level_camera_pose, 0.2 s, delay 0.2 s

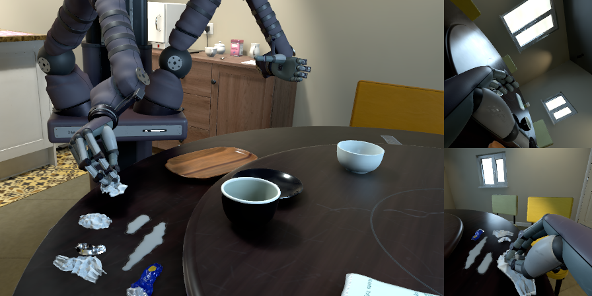R -202 334 751, 43 71 -56, -52 -31 -80, 0, tips 14 38 140, 24 43 141, 7 50 142, -9 35 61, -22 34 55. L 175 150 1228, -43 -15 -89, -90 -3 44, 114, tips 15 24 137, 21 -109 141, 4 -109 141, -13 -110 136, -28 -111 118. Camera 359, 2 33 94, 100 -5 0
R449584438543571444448469420000t500500500i500500500m500500500r500500500l500500500 L544537557457485411410497544114t500500500i500500500m500500500r500500500l500500500

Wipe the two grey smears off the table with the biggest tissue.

R450583438t501508498i498496498m499493496r500499501 L544538557457485411410497544114
